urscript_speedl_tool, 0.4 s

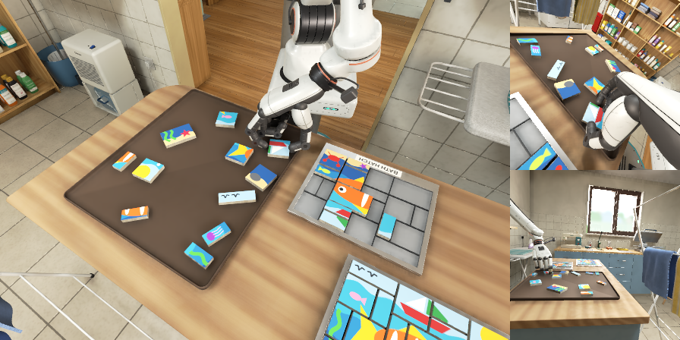R 58 514 481, -2 98 -17, -99 0 14, 30, tips 23 30 157, 23 103 159, 9 61 105, -14 57 94, -31 56 84. Base. Camera 526, 0 78 63, 100 0 0

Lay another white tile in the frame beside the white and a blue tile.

speedl(in_tool([-0.001, 0.012, -0.002, 0.00, 0.00, 0.00]), a=5)
rq_move(198)
set_thumb([0.000, 0.000, 0.000])
set_index([0.000, 0.000, 0.000])
set_middle([0.000, 0.000, 0.000])
set_ring([0.000, 0.000, 0.000])
set_little([0.000, 0.000, 0.000])
set_base([0.000, 0.000, 0.000])
